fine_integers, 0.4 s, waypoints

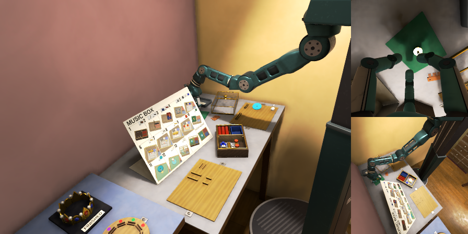R 643 198 53, 0 0 -100, -58 -81 0, 34, tips 0 -25 152, 22 13 152, -22 13 152. Base. Camera -433 956 734, 76 -44 -48, -54 -83 -10
64300,19812,5288,29892,-9554,28,3379,0,-2546,15211,2166,1250,15224,-2175,1256,15203,0,0,0

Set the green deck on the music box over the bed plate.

65014,17617,5243,29806,-9994,-52,3372,0,-2503,15210,2146,1221,15220,-2155,1226,15198,-5,0,4
